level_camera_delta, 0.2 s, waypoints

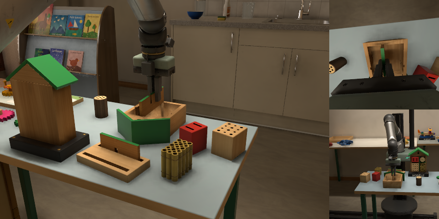R -28 286 855, 2 100 4, 90 0 -44, 7. Camera 376, 0 36 93, 100 0 0

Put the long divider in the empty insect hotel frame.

R500513500496500502493
